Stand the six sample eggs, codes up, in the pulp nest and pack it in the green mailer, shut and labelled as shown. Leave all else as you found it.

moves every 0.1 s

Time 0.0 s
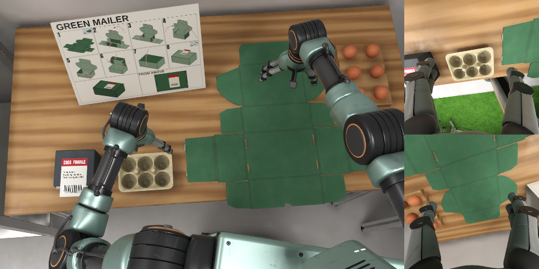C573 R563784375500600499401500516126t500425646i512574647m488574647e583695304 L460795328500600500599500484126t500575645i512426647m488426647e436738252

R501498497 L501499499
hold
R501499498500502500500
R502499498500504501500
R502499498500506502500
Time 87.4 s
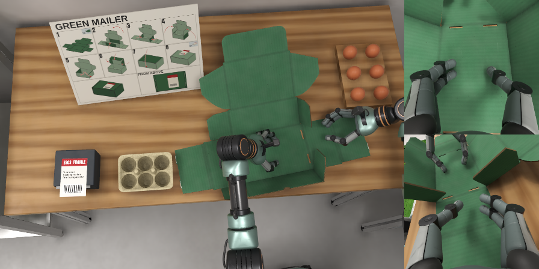C573 R601820348423563494506516598029t500476646i512523647m488522646e650793272 L557829333559579517515509402056t500537645i512464647m488464647e529797246

R525501501477519490500
R525501501478520490500 Lt500503501
R525500501478520490500
R525500501478521490500
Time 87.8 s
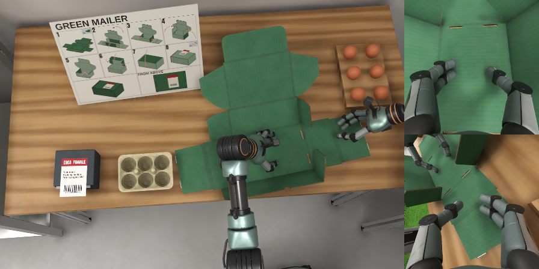C573 R611821348430571493533540586030t500476646i512523647m488523646e653791274 L557829333559579517515509402056t500537645i512464647m488464646e529797246

R524500501479521491500
R525500500480521491500
R525500501480522490500
R525500501480523490500
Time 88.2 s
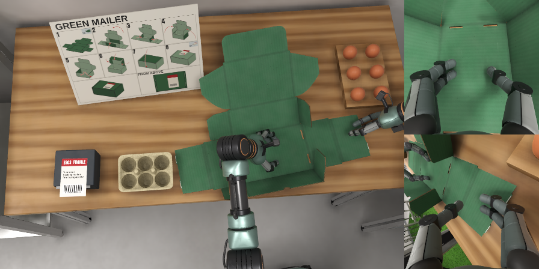C573 R623821348438578491564557552030t500476646i512523647m488523646e656788275 L557829333559579517515510402056t500537645i512464647m488464646e529797246

R525500501481523490500
R523502500482522491500
R514506501489514494500
R505511501
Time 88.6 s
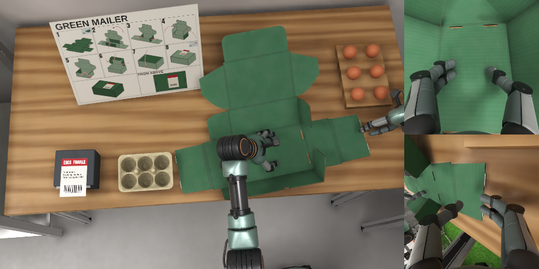C573 R632822348445583489581556517030t500476646i512523647m488523646e659785276 L557829333559579517515510402056t500537645i512464647m488464646e529797246

R498516500499501499500 Lt500502502
R495517499
R493512498
R492504499
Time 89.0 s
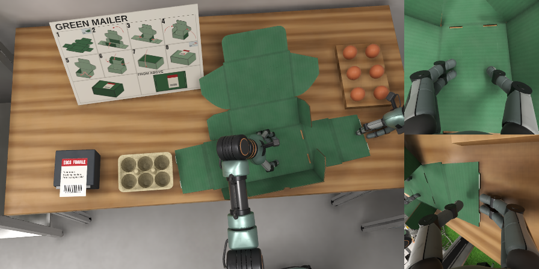C573 R631828348445583489581556516029t500476646i512522646m488522646e658786276 L557829333559579517515509402056t500537646i512464647m488464647e529797246

R491501499
R491501499 Lt500503501
R494501499i500501501m500501501
hold
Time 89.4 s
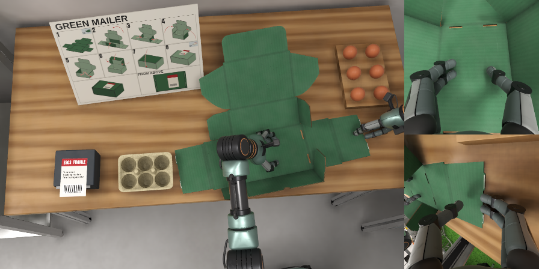C573 R629827348446583489582555516031t500476646i512524646m488524646e657787275 L557829333559579516515509402056t500536646i512464647m488464647e529797246

R496499499499499502500
R496496499499499503500i500499500
R495492499499500505500m500498500 Lt500503501
R495489499499500505500i500496499m500496499
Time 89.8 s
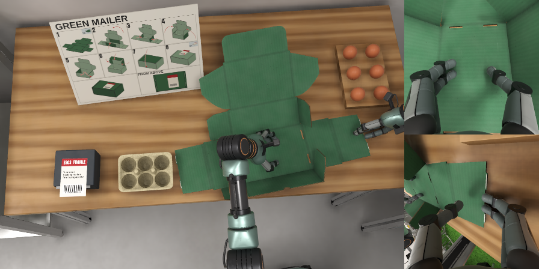C573 R628826348444582488580557516034t500476646i512527647m488527648e657787276 L557829333559579516515509402056t500537645i512464647m488464646e529797246

R495487499499500506500
R493486499499499507500i500493499m500493499
R490484498499499507500m500492499
R487482498499500505500i500491498m500491498
